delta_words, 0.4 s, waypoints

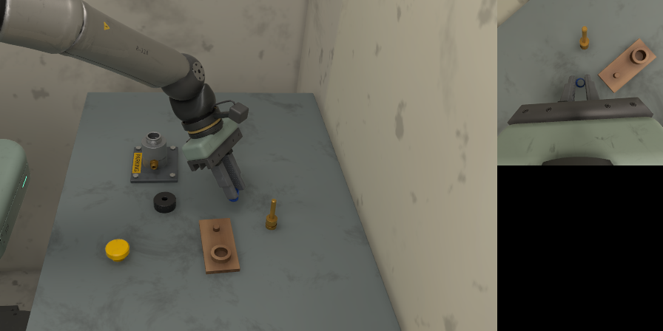R 14 641 755, 44 87 -22, -46 0 -89, 18. Base. Camera 684, 4 61 79, 100 -6 0

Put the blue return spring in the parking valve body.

R left 48 up 51 away 33 ccw 6 close 6 B500500500
